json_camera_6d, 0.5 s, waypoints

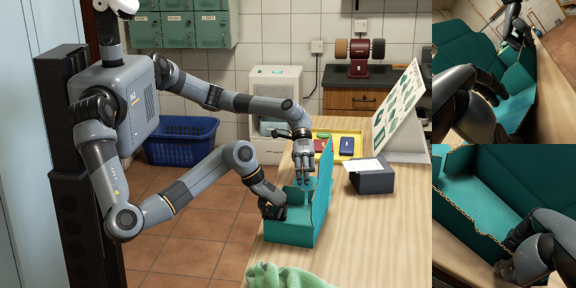R 153 214 1548, -7 90 42, 96 18 -22, 0, tips 16 38 123, 24 52 124, 6 50 122, -14 43 57. L 271 113 1759, 5 100 -2, 5 2 100, 57, tips 17 -10 124, 27 -83 125, 6 -83 125, -13 -40 67. Base. Camera 1688, -5 -92 -39
{"right": {"position": [0.153, 0.214, 1.548], "rotation": [0.278, -0.389, 0.878, 0.958, 0.180, -0.223], "gripper": 0.000, "thumb": [0.016, 0.038, 0.123], "index": [0.024, 0.052, 0.124], "middle": [0.006, 0.050, 0.122], "ring": [-0.014, 0.043, 0.057]}, "left": {"position": [0.271, 0.113, 1.759], "rotation": [-0.998, 0.055, 0.044, 0.045, 0.018, 0.999], "gripper": 0.057, "thumb": [0.017, -0.010, 0.124], "index": [0.027, -0.083, 0.125], "middle": [0.006, -0.083, 0.125], "ring": [-0.013, -0.040, 0.067]}, "base": [0.000, 0.000, 0.000]}

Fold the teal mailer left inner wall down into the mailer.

{"right": {"position": [0.152, 0.223, 1.552], "rotation": [0.275, -0.387, 0.880, 0.958, 0.191, -0.215], "gripper": 0.001, "thumb": [0.021, 0.071, 0.106], "index": [0.023, 0.033, 0.115], "middle": [0.006, 0.038, 0.114], "ring": [-0.013, 0.043, 0.057]}, "left": {"position": [0.273, 0.092, 1.732], "rotation": [-0.995, 0.031, 0.095, 0.095, 0.001, 0.995], "gripper": 0.056, "thumb": [0.017, -0.011, 0.123], "index": [0.027, -0.083, 0.125], "middle": [0.006, -0.084, 0.125], "ring": [-0.013, -0.040, 0.068]}, "base": [0.000, 0.000, 0.001]}
